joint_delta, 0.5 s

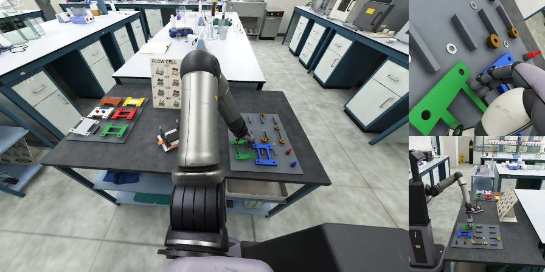R joints 170 51 -106 111 151 12 -83, -106 -535 29, 12 3 -99, -97 -20 -13, 52, tips 13 8 104, 20 72 105, 5 73 105, -8 34 55. Torso joints 714. Base. Head -86 49. Camera 55 -81 604, 5 -66 -75, -100 -7 0

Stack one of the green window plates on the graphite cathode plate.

R495507504499500495505501t500499500i500501500m500500500r500500500 B500500500 E500500
